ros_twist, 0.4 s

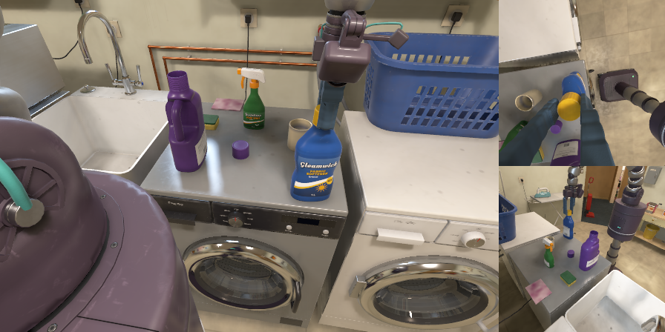R 471 -298 1099, 0 -1 -100, -100 0 0, 48. Camera -53 -215 1397, 76 12 -64, 16 -99 -1

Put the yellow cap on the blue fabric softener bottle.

twist: {linear: {x: 0.012, y: 0.033, z: -0.001}, angular: {x: -0.01, y: -0.02, z: -1.49}}
gripper: {position: 0.038}
